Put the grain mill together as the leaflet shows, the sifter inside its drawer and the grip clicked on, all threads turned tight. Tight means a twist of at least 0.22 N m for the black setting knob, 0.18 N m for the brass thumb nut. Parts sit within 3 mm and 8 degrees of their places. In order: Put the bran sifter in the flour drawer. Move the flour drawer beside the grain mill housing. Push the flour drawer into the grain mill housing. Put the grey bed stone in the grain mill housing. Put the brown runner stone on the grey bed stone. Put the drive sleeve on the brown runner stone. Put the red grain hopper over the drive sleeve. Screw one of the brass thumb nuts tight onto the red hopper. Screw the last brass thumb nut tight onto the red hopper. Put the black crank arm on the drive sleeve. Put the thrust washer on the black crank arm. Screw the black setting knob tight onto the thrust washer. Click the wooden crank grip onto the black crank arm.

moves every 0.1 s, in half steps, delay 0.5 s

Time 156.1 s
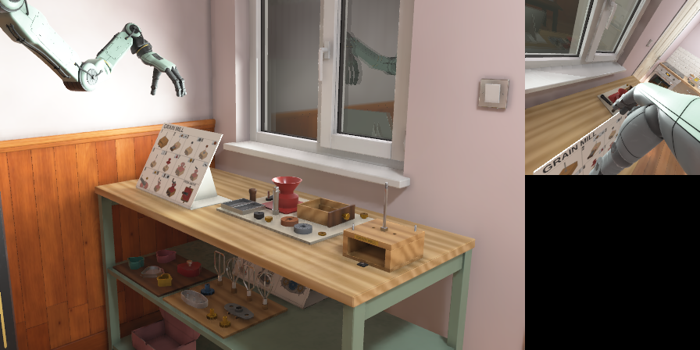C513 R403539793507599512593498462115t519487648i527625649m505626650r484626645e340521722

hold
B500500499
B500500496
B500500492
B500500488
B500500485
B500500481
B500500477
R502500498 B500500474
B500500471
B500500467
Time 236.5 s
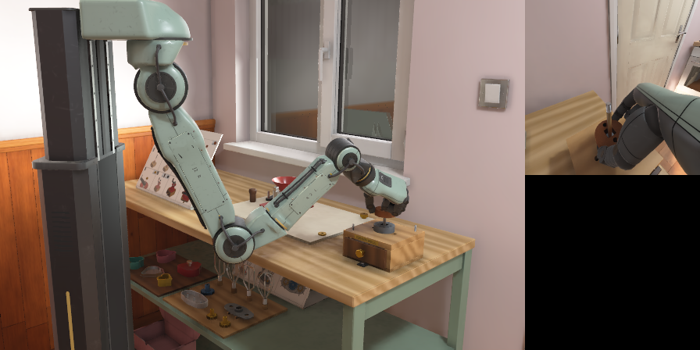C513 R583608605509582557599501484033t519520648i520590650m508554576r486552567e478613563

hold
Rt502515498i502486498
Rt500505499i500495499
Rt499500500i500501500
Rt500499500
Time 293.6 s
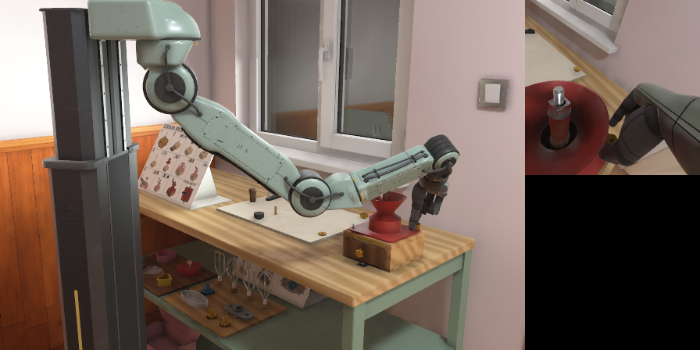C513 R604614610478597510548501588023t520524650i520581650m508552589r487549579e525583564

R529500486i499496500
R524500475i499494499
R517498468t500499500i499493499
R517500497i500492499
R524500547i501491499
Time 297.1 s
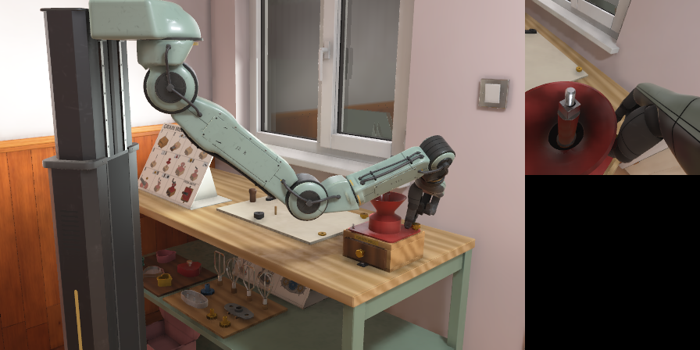C513 R603615605478597511548501588011t522536648i521581650m508552589r487549579e523585562

hold
hold
R493502493
R487500484
R496500481
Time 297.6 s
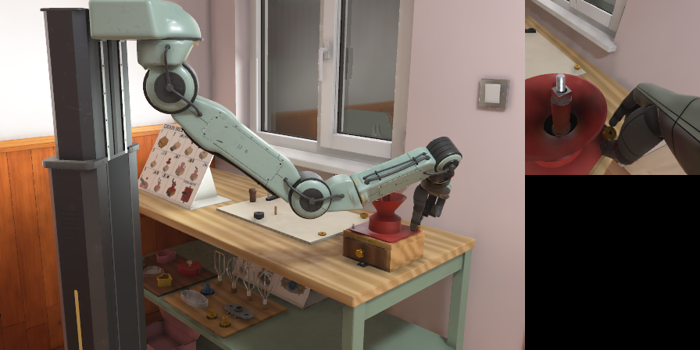C513 R605615604478597511548501588016t519531648i521581650m508552589r487549579e525583562

R513500480
R518500473i500494499
R516500477i500492499
R521500516i500491499
R526500555i500491499
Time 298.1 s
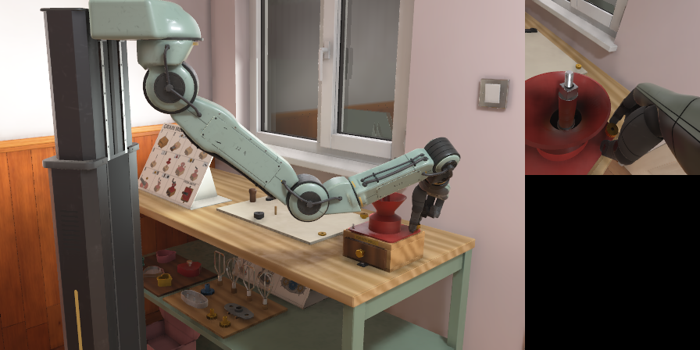C513 R604615602478597511548501588019t519531648i520586651m508552589r487549579e524584560

R507498550i500498499
R486500522i499502500
R475500512t503504500
R473500518t506506500
R480502527t507507500i500501500
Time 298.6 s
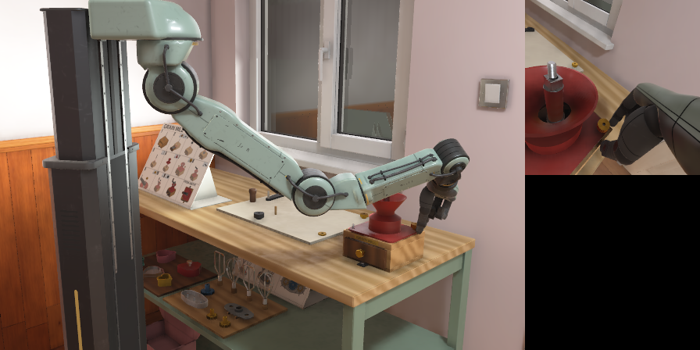C513 R609615605477597511548501588017t518529649i520578650m508552589r487549579e528579562

R487502527t507509499
R480502487t504511499
R476500443t501509499
R491498448t498501500
R513498477t497497500
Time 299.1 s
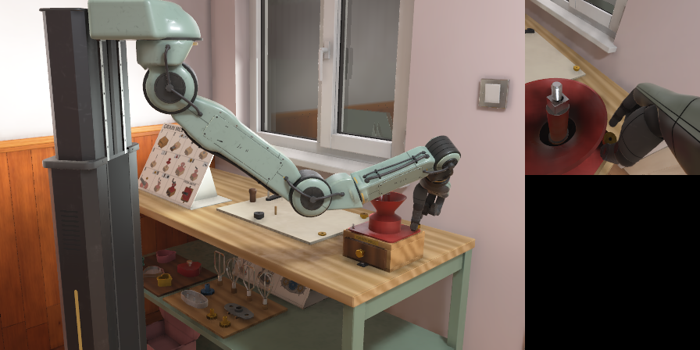C513 R604615609478597510548501588023t519524649i520580650m508552589r487549579e525583564

R527500489t497496500
R531500480
R521500468i499495499
R513498470500498500500i499494499
R511500502500484500500i500492499
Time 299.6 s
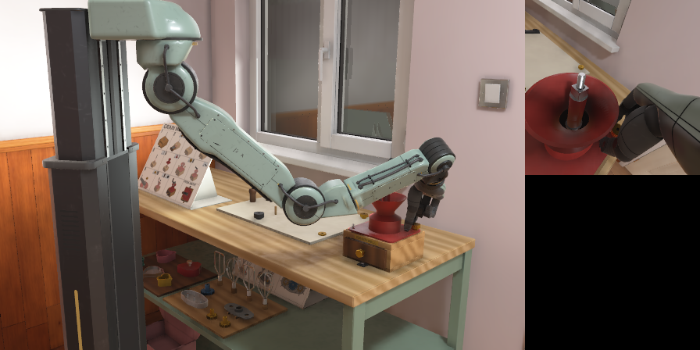C513 R601615603478597511547501588015t521534649i521584650m508552589r487549579e523586561

R507500536498470499500i501491499
R498500539498462499500i500494499
R486500524500462500500
R486498510501462498500i500501500
R493498503501464498500i500503500
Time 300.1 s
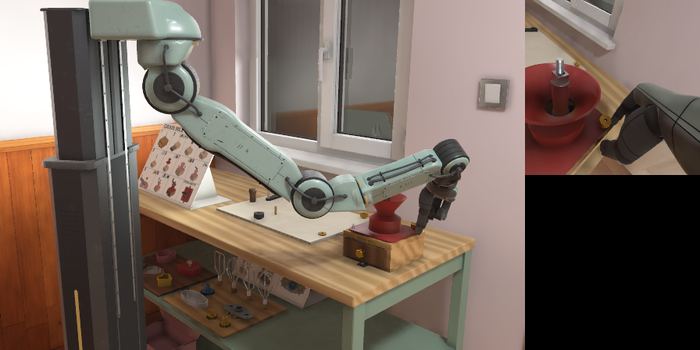C513 R608615599477597509540501591016t520531648i520581650m508552589r487549579e528579559

R497498501500478500500
R499498502
hold
hold
Rt500501500
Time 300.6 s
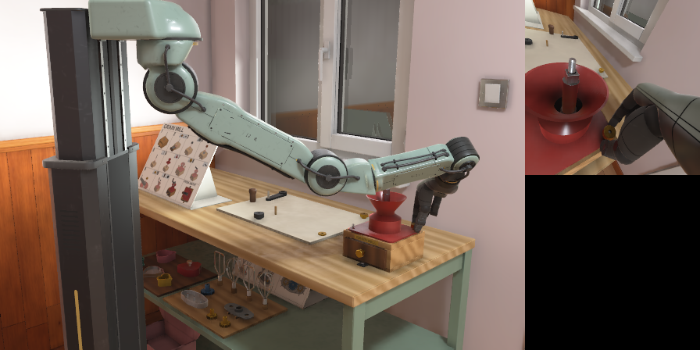C513 R605615604476597501509501600015t520531648i521579650m508552589r487549579e536566564

Rt500505500i500498500
hold
Rt500504500i500498500
R500500500t500499500i500497500
Ri500497501
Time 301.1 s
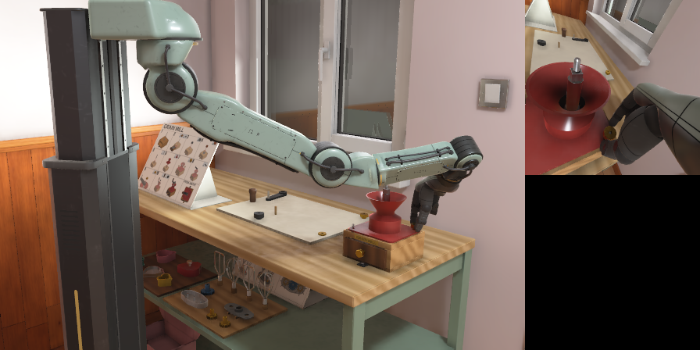C513 R605615604476597500506501600016t520531648i521580649m508552589r487549579e537565564

hold
Rt500506499i500497499
Rt501517496i502486495m500500497r500500497
Rt503526492i504477491m501500496
R500500500t503527490i504475490r500500496
Rt502528490i504474490m500500496r500500497
Rm500500496r500500497
Rt503527490m500500496r500500497
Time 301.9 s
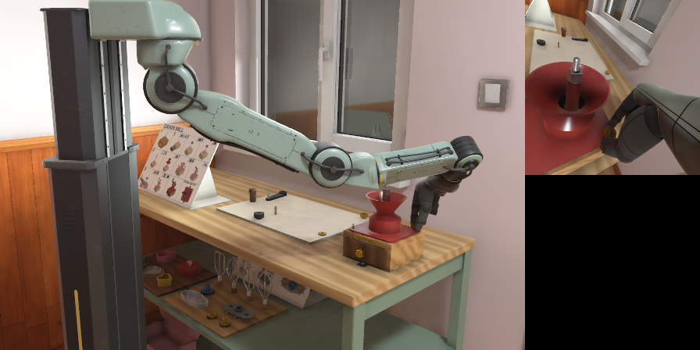C513 R605615604476597500506501600010t520535648i521576650m508552589r487549579e537565564

R500500500500504500500m500500496r500501497
R500500500500518500500
R500500500500534500500m500500496r500501497
R498500499500546500500
R498500499500552500500t504528490m500501498r500501497
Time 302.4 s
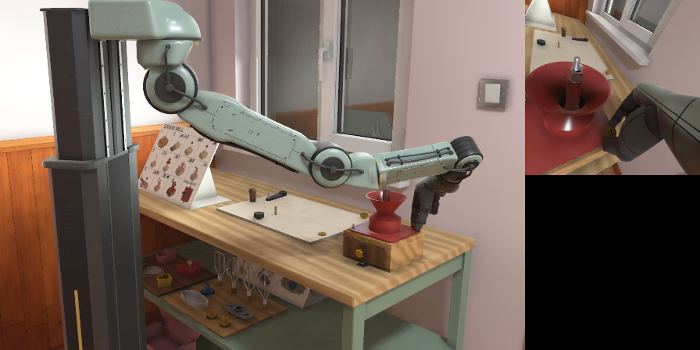C513 R605615604476597500506501600007t519537648i521575649m508552582r487549573e537565564

R498500499500556500500
R498500499500560500500
R498500499500562500500
R497500501501542498500
hold
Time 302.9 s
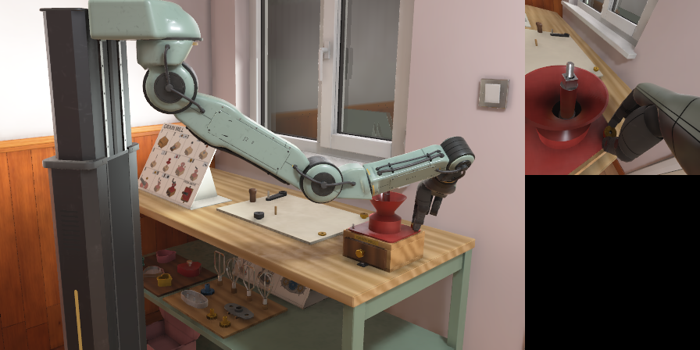C513 R605615604477597507534502594007t518537648i521575649m508552577r487550569e528580562

R502500501500502500500t508527490m500501499r500501500
hold
Rt507522493i503480493
Rt502509498i501492498
Rt499500500i500501500m500499501r500499500
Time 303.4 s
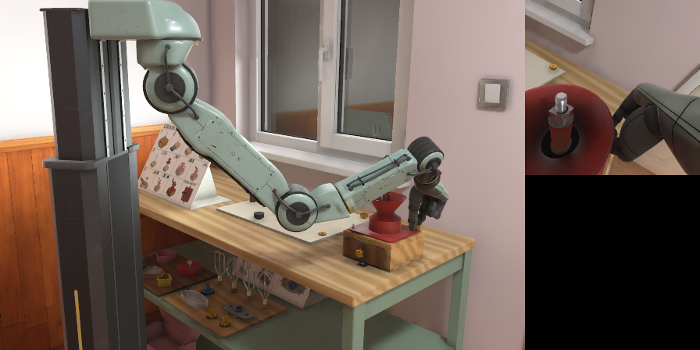C513 R604615604483597517572501569007t516538648i521575649m508553576r487551568e516592562

Rt499500500
Rt499500500
Rt500500499i500501500
Rt500498499i499502500
Rt500497500i499504500
Rt501497500i500502500
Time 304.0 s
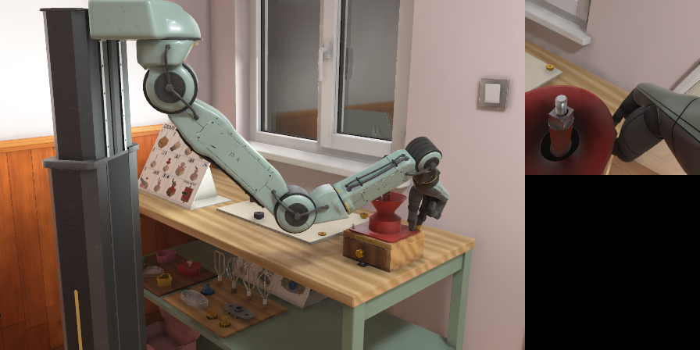C513 R605615604483597517572501569011t516535648i521577650m508553576r487551568e517592562

Rt501497500m500500502r500499502
Rt502498500i500501500m500499507r500499506
Rt502499500m500500507r500499506
Rt502500501i499502501m500501505r500499507
Rt502500501m499501504r500499506
Rr500499505
R500498500500498500500t501500500m500500503
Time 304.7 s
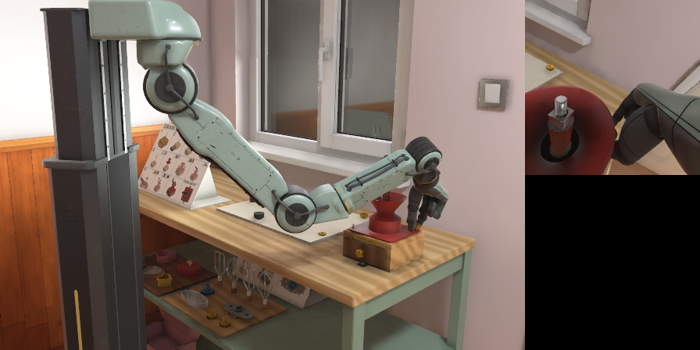C513 R605615604483597517572501569016t517531648i520580650m508553579r487550570e517592562

R500498500500492500500i500499499m500500503
R500500500500480500500
R503500499500466500500m500500502
R503498499500452500500
R502498501500442500500
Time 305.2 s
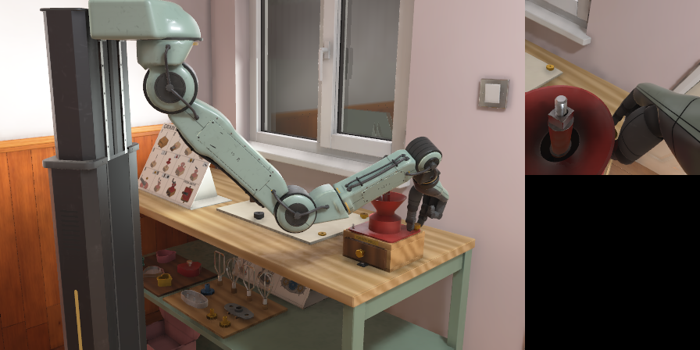C513 R605615604483597517572501569018t519530649i520583651m508553586r487548579e517592562

R502498501500442500500
R503498502502448501500
R501498503500456500500
R501498503500468500500
R500500500500482500500
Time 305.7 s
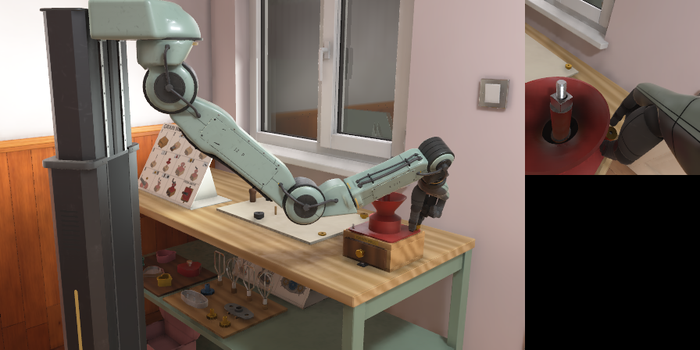C513 R605615604479597510547501588018t519530649i520582650m508553589r487548579e526581562

R500498500500492500500
hold
hold
hold
R500502500t500503500i500498500
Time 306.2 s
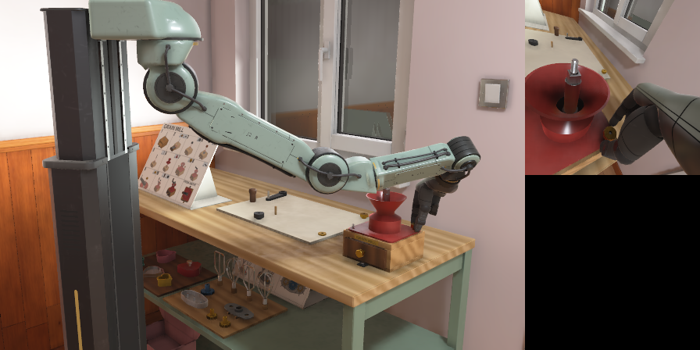C513 R605615604476597501508501600018t519530649i520582650m508553589r487548579e537565564

Rt500505500i500496500
hold
Rt500504500i500496500
Rt500499500i500496500
Ri500496500
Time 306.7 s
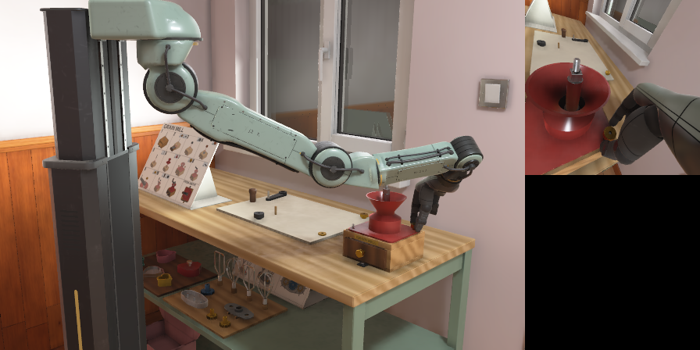C513 R605615604476597501506501600017t519531649i520582650m508553589r487548579e537565564

Rt500504499i500498499
Rt501516496i502487496m500499498r500500498
Rt503526492i504478492m500500496r500500496
Rt503529490i505474490
Ri505474490m500500496r500500496
Ri504474490m500500496r500500497
Rt502524492i501477492m500500496r500500497
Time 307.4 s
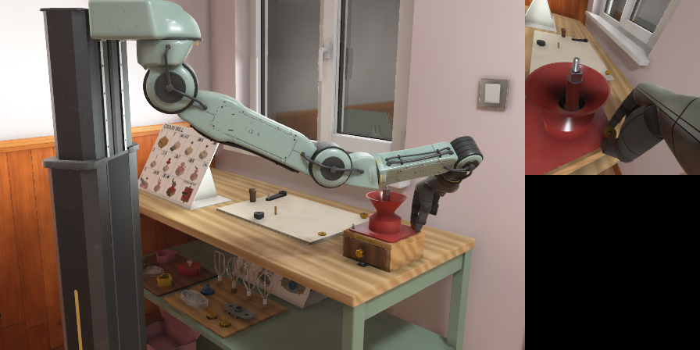C513 R605615604475597501506501600009t520536648i521576650m508553588r487548578e537565564

Rt503527490i501475490m500500496r500501497
R503500499500506500500m500500496r500501497
R504500498498524499500r500501497
R504500498498540499500m500500497r500501497
R502500497500548500500
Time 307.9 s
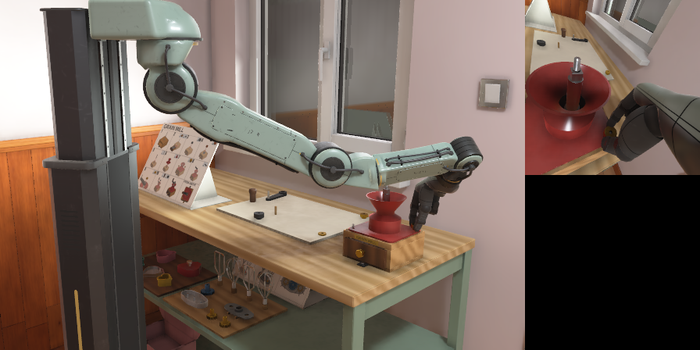C513 R605615604475597501506501600007t519537648i523574650m508553582r487548573e537565564

R499500497500554500500m500501498r500502499
R501500498501558498500
R499500497501564498500
R499500497500560500500
R502500497500534500500t507528490r499500499
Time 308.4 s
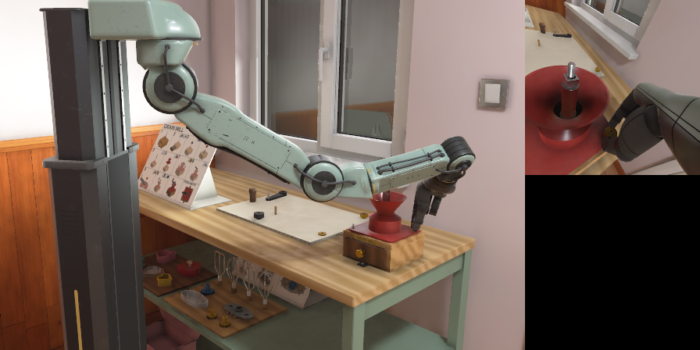C513 R604615604477597507536502593007t519537648i521574649m508553577r487550568e530577562

R504500498500512500500
hold
hold
R500500500500500500500
hold
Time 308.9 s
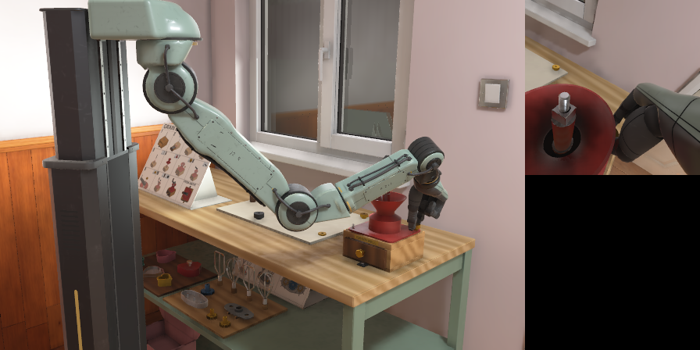C513 R604615605482597517572501570007t516537648i521574649m508554576r486552567e517592562

hold
Rt509527490
R500500500500500500500
hold
hold
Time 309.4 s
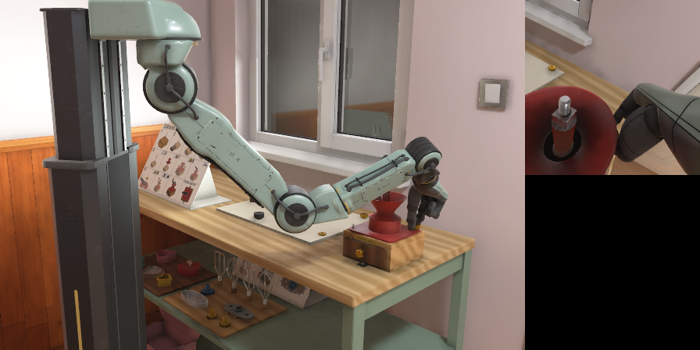C513 R604615605482597517572501570007t517538648i521574649m508554576r486552567e516592562

hold
Rt508523492i504479492
R504500498t503510498i501491498
R505498496498504499500t500499500i499500500
Ri499501500
hold
R501500498t500500499i500500499
Rt500499500i500502500
Rt500495500i499505500m500500502r500499502
Rt501495500i499506500m500499506r500499506
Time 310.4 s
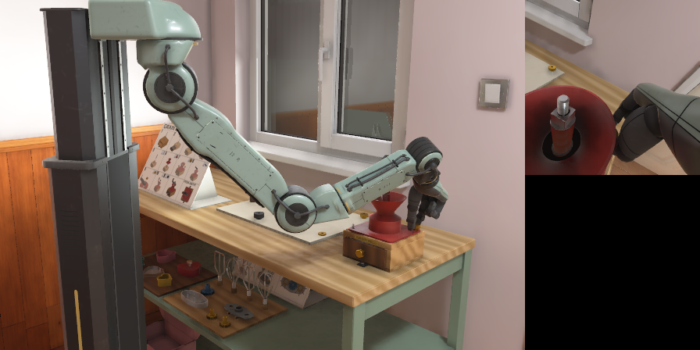C513 R604615605483597517572501569010t518535648i521576650m508554576r486552567e516592562

Ri499503500m500497507r501499506
Rt502499500i500501500m500499508r501499507
Rm500501505r500499506
Rm500501505r500498505
Rr500499503
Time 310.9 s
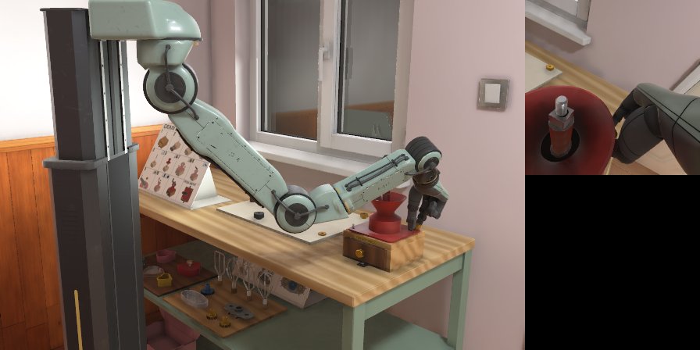C513 R605615604483597517573501569016t518532648i520580650m508554577r486551568e517592562

hold
R500500500500496500500m499500502r500500501
R500500500500492500500
R501500498500482500500
R503498499500468500500
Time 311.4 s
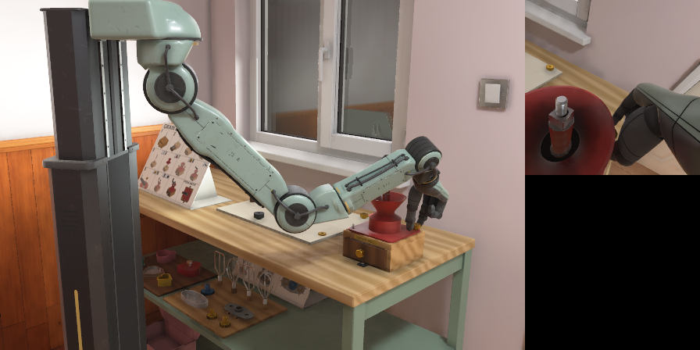C513 R605615604483597517573501569018t520530648i520582650m508552587r486548578e517592562

R502498501502454501500
R503500502500444500500
R503500502500442500500
R501498503500446500500
R502498501500454500500
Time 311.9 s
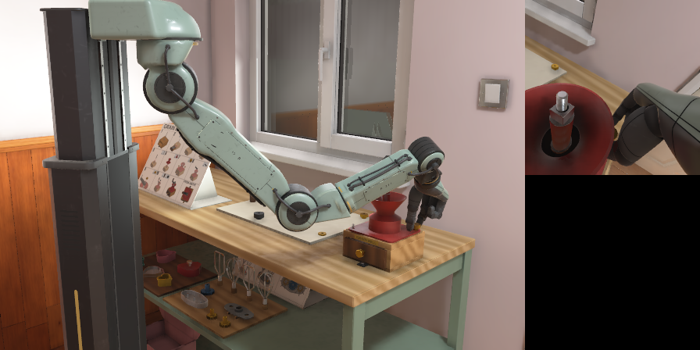C513 R605615604481597515565501576018t520530648i520583650m508552589r487548580e520588562

R502498501500468500500
R500498500500480500500
hold
hold
hold
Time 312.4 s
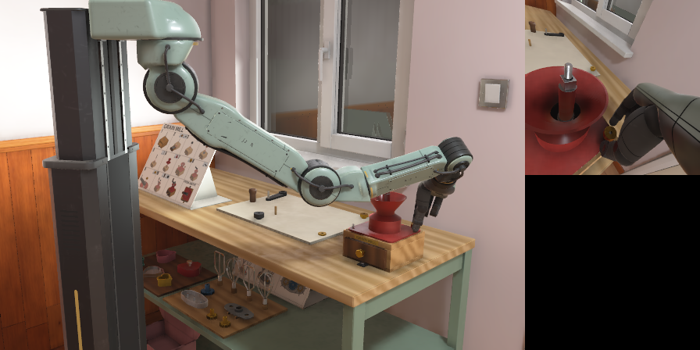C513 R605615604476597504519501598018t520530648i520583650m508552589r487548580e534570563

R500500500500500500500t500501500i500499500
Rt500503500i500496500
hold
Rt500503500i500496500
R500500500t500503500i500496500
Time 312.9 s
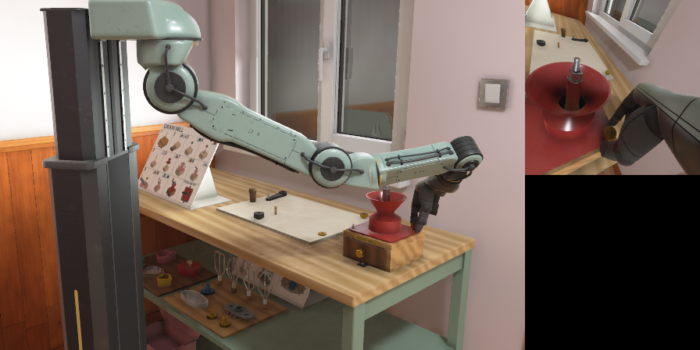C513 R605615604476597501506501600018t520530648i520582650m508552589r487548580e537565564

Ri500496500
Rt499502500i500496500
Rt499500500i500498499
Rt501513497i502486496m500500498r500500498
Rt503526491i505474490m500500496r500500496
Rt504533487i506468486
Rt503531488i505470487m500500496r500500496
Rt502524492i503476491m500500496r500500497
Ri503475491r500500497
R503500499500506500500t501517495i501482494m501500496r500501497
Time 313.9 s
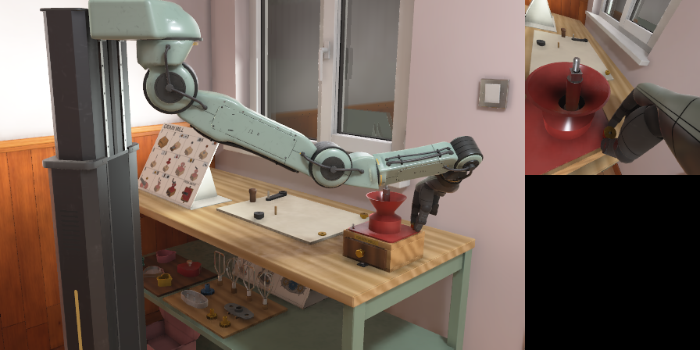C513 R605615604476597501506501600008t520536648i521575650m508552588r487548578e537565564

R501500498500522500500t502519494i502480493r500501497
R501500498500538500500t503523492i504477491m500500496r500501497
R499500497500548500500t504527491i505474490m500500497r500501497
R498500496500552500500t505530489i505471488m500501497
R497500498500556500500t507532488i504468486m500501498r500501498
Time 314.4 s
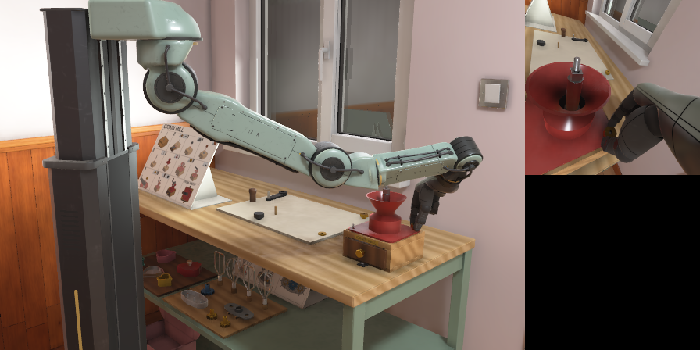C513 R605615604476597501508501600008t520536648i522575650m508553582r487549572e536566564

R498500499500562500500t509531488r500502499
R498500499500560500500t512531488i506469487
R499500497500536500500t513532488i506470487
hold
R501502498500502500500
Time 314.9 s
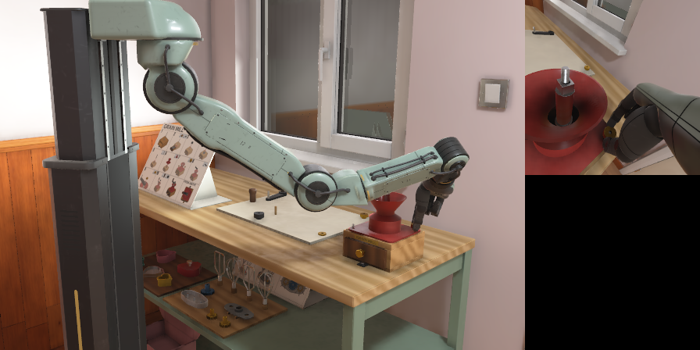C513 R605615604478597510545501589007t515538647i522574650m508553577r486550568e524584562

Rt516532488
Rt512523493i504478492
Rt503507498i501493498
Rt499500500i500501500
R500500500t499499500
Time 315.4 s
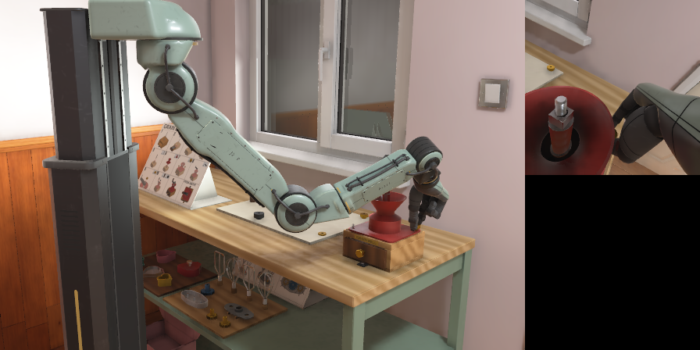C513 R605615604482597517572501569007t513537647i521574649m508554576r486552567e517592562

Rt500499500
Rt501499500i499500500
Rt501497500i499502500
Rt504494501i499506500m500498503r500498504
Rt505495501i499507500m500497505r500499506
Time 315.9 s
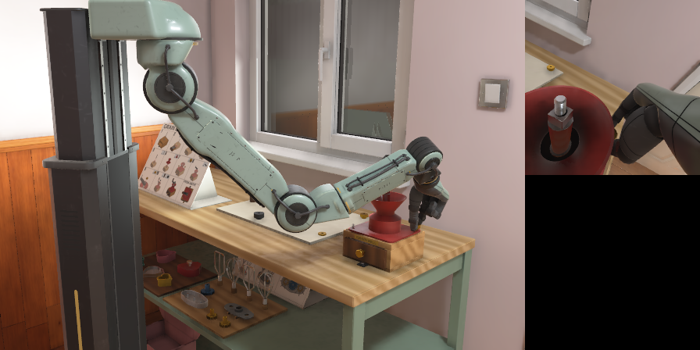C513 R605615604482597517572501569010t512535647i521576650m508554576r486552567e517592562

Rt505497501i500503500m500499508r500499506
Rt503500500m500500508r500499506
Rt502500500i500499500r500498505
Rm500502504r500498505
Rm500501502
Rm499501502
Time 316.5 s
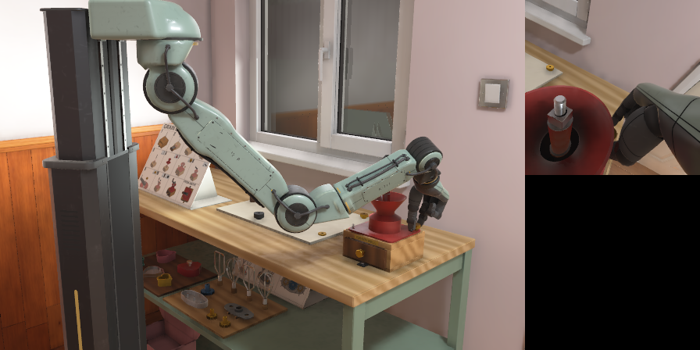C513 R605615604482597517573501569018t517530648i520583650m508551581r487551573e517592562

R500500500500496500500
R500500500500490500500t501500500m500500501
R501498498500476500500m500500501
R503498499500462500500
R502500501500450500500
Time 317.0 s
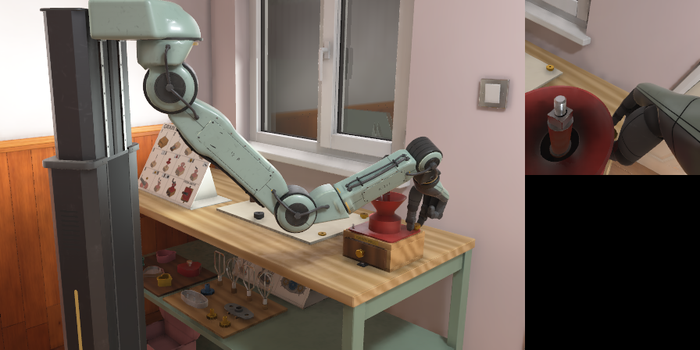C513 R605615604482597517573501569018t519530648i520582650m508552588r487548580e517592562

R503500502500444500500
R503498502500444500500
R501498503500448500500
R499498502500458500500
R502498501500472500500
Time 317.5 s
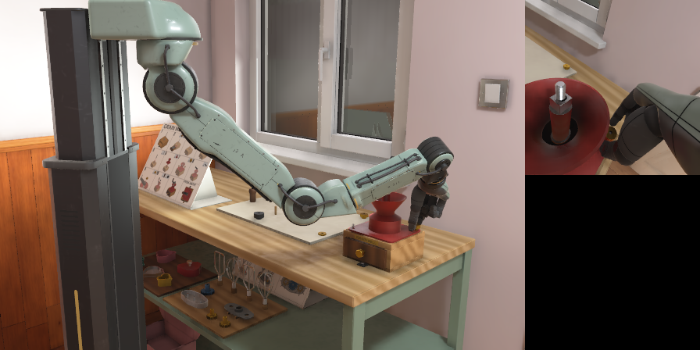C513 R605615604478597510545501589018t519530648i520582650m508552589r487548580e524584562

R502498501500484500500
hold
hold
hold
Rt500502500i500497500
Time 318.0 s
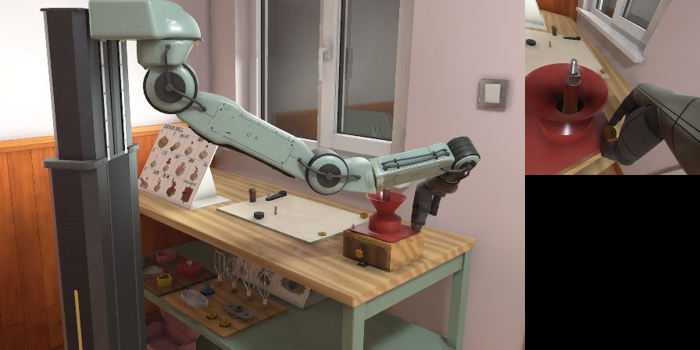C513 R605615604475597501509501600018t519530648i520582650m508552589r487548580e536566564

R500502500t500504500i500495500
hold
Rt500503500i501495500
Rt500503500i501495500
Rt500503500i501495500
Rt500499500i500498499
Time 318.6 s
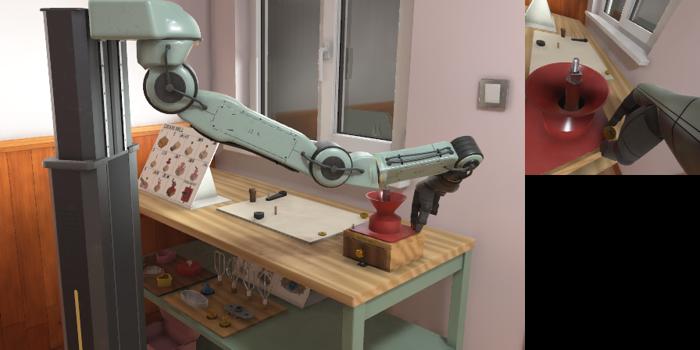C513 R605615604475597500506501600015t520532648i520580650m508552589r487548580e537565564

Rt501512497i502487496m500500498r500500498
Rt502525492i504475490m500500496r500500496
Rt504534487i506467485
Rm500500496r500500496
Ri506467486m500500496r500500497
Rm500500496r500500497
Rm500500496r500501497
